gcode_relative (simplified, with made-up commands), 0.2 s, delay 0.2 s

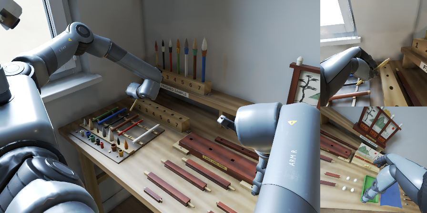R 538 -279 262, 0 0 -100, 100 0 0, 96, tips 17 -13 122, 29 106 123, 6 107 125, -18 107 121. L 574 532 122, 37 51 -78, 50 -81 -29, 4, tips 17 -37 124, 24 -57 125, 6 -57 124, -13 -42 57. Base. Camera 113 -542 711, 41 77 -49, 87 -49 -5

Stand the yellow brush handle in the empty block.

T2 G91 G1 X13.1 Y24.6 Z10.3 A6.1 B-5.2 C0.8 S0.0
